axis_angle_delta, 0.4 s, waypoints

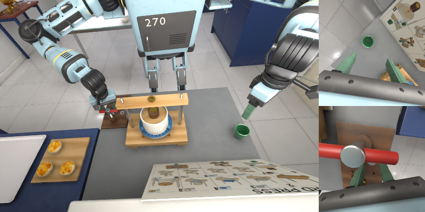R 356 -328 763, -1 0 -100, 30 -95 0, 37. L 549 248 932, 0 0 -100, 53 -85 0, 78. Base. Camera 829 -61 1340, -63 -2 -77, 7 99 -8

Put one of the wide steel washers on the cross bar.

right position: 0.2 0.0 -1.1
left position: 0.0 0.0 0.0
base: 0.0 0.0 0.0
